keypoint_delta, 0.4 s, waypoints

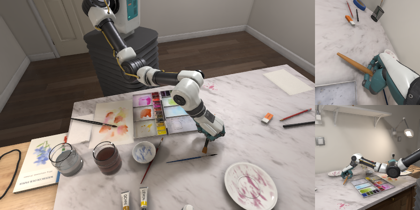R 171 562 392, 0 100 0, 91 0 -41, 4, tips 18 33 106, 18 60 107, 6 44 63, -10 42 56, -22 41 51. Camera 577, -3 70 71, 100 5 0

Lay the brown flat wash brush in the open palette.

R459461507504500498496501502t500502499i501497498m500500500r500502499l501499500
